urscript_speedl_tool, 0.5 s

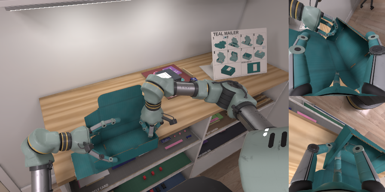R 43 609 527, -1 100 1, -88 0 -47, 1, tips 0 -10 142, 5 6 141, -5 6 141. L -113 559 456, 82 38 44, 24 46 -85, 142, tips 0 85 145, 70 -40 147, -74 -44 144. Base. Camera 650, 2 62 79, 100 -3 0

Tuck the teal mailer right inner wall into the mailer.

speedl(in_tool([0.000, 0.000, 0.000, 0.00, 0.00, 0.00]), a=5) # right
rq_move(230) # right
set_thumb([0.000, 0.000, 0.000]) # right
set_index([0.000, 0.000, 0.000]) # right
set_middle([0.000, 0.000, 0.000]) # right
speedl(in_tool([0.000, 0.000, 0.000, 0.00, 0.00, 0.00]), a=5) # left
rq_move(0) # left
set_thumb([0.000, 0.009, -0.003]) # left
set_index([0.004, -0.003, -0.001]) # left
set_middle([-0.010, -0.010, -0.007]) # left
set_base([0.000, 0.000, 0.000])
